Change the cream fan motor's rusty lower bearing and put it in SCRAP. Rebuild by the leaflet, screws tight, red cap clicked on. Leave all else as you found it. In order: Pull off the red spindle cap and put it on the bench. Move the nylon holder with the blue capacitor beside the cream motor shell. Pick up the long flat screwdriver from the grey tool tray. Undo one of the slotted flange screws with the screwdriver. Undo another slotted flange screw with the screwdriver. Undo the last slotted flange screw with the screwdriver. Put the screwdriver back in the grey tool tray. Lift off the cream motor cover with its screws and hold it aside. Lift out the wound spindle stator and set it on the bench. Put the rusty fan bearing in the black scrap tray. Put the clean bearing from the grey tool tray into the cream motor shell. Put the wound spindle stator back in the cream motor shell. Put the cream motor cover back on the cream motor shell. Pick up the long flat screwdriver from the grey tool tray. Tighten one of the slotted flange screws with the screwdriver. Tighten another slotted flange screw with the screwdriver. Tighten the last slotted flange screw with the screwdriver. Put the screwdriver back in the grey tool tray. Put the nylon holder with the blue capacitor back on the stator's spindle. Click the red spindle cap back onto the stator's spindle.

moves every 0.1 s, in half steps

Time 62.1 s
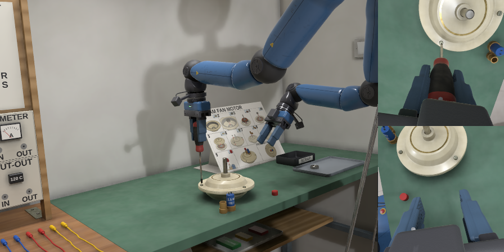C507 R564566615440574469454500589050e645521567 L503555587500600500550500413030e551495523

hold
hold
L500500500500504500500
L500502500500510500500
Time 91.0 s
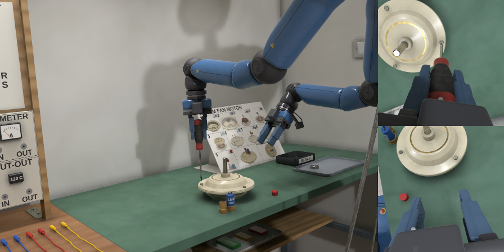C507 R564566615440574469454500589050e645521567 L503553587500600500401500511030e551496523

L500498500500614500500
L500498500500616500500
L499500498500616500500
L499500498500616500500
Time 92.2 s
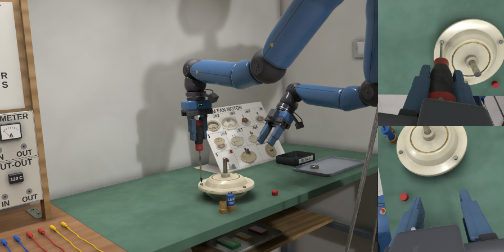C507 R564566615440574469454500589050e645521567 L503554587500600500593500536030e551495523

L500500500500566500500
L500500500500524500500
hold
hold
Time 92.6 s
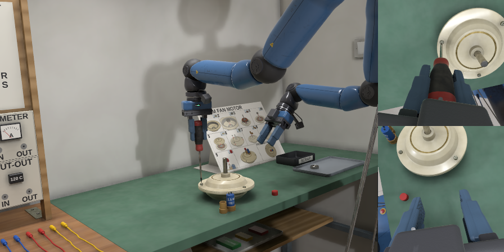C507 R564566615440574469454500589050e645521567 L503554587500600499599500517030e551495523

L501496502500538500500
L501496502500572500500
L501498502500552500500
L501500502500518500500
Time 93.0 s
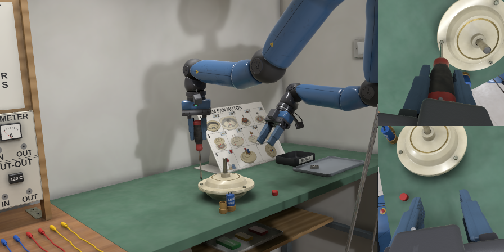C507 R564566615440574469454500589050e645521567 L503554587500600499599500484030e551495524

hold
hold
L501506497502510499500
L501512497502516499500
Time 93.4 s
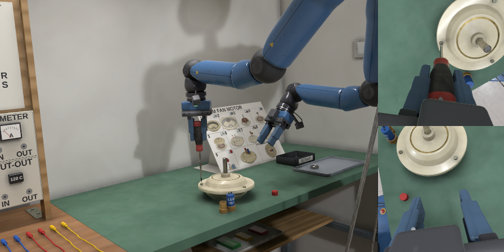C507 R564566615440574469454500589050e645521567 L503555587500600500597500477030e551495523

L500508500500502500500
L500504500500486500500
L500504500500480500500
L500504500500482500500
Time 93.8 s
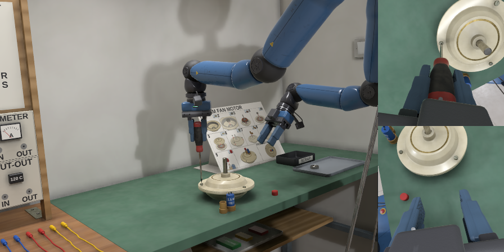C507 R564566615440574469454500589050e645521567 L503555587500600500599500486030e551495524

L500504500500490500500
hold
hold
L502496499500506500500
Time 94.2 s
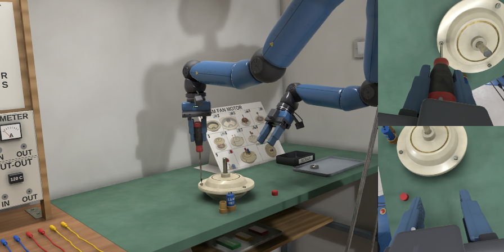C507 R564566615440574469454500589050e645521567 L503555587500600500599500488030e551495524

L502488499500512500500
L500490500500510500500
L500498500
hold
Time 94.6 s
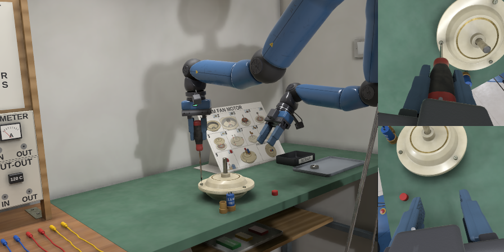C507 R564566615440574469454500589050e645521567 L503554587501600500598499482030e551495524

hold
hold
L498500501500488500500
L497502499500480500500
L499506498500494500500
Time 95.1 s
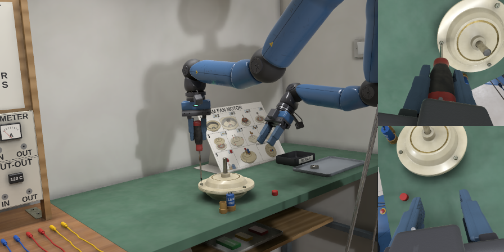C507 R564566615440574469454500589050e645521567 L503554587500600500599499488030e551495524

L502510499500508500500
L502506499500502500500
L500502500501488502500
L500500500500480500500
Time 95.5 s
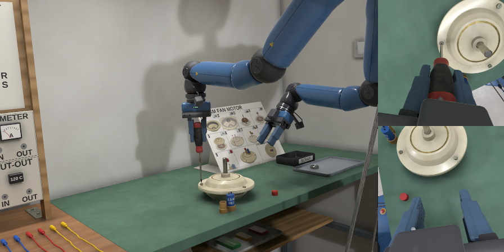C507 R564566615440574469454500589050e645521567 L503556587500600500600500491030e551495523

L500500500500482500500
L500500500500490500500
hold
hold
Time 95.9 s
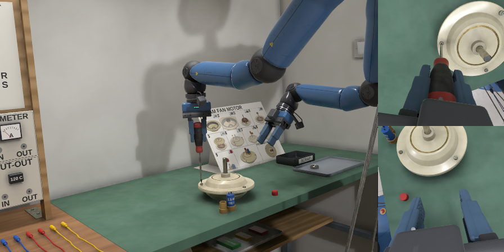C507 R564566615440574469454500589050e645521567 L503556587500600500600500499030e551495524

L500502500500454500500
L499502498500408500500
L499502498500392500500
L500502500500392500500
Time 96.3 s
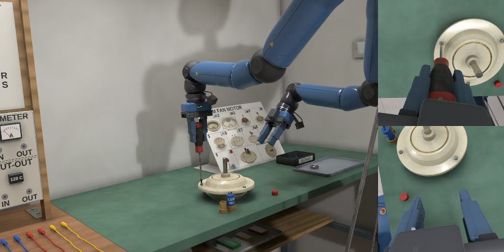C507 R564566615440574469454500589050e645521567 L503556587500600500591500542030e551495523

L500502500500392500500
L502502499500390500500
L502502499500390500500
L502502499500392500500
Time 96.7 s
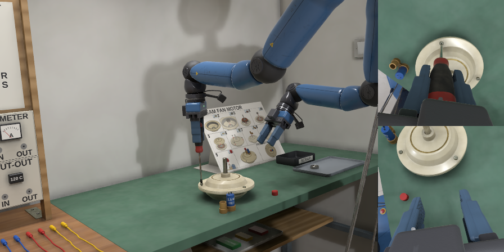C507 R564566615440574469454500589050e645521567 L503555587500600500520500598030e551495523

L500502500500392500500
L500502500500392500500
L502502499500392500500
L502502499500392500500
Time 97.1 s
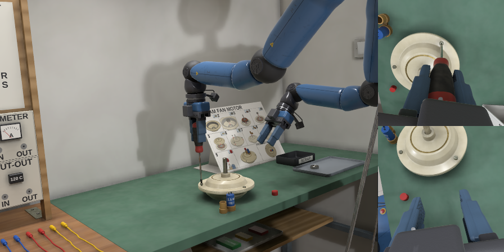C507 R564566615440574469454500589050e645521567 L503555587500600500442500582030e551495523

L502500499500392500500
L502496499500400500500
L500490500500450500500
L500484500500500500500
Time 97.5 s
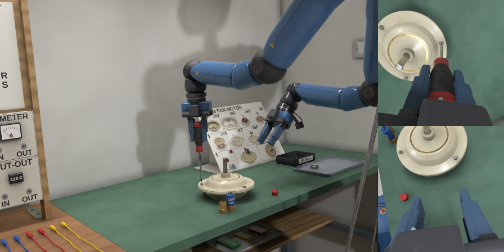C507 R564566615440574469454500589050e645521567 L503555587500600500405500531030e551496523

L500488500500512500500
L500496500500506500500
hold
hold
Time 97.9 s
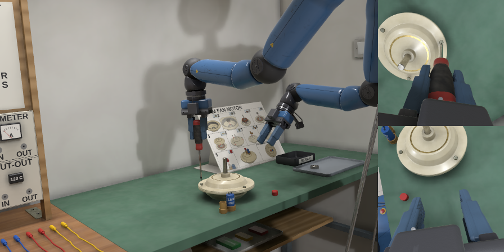C507 R564566615440574469454500589050e645521567 L503553587500600500407500536030e551496523

L508488497500524500500
L517478494500552500500
L528480489500580500500
L533484485500600500500
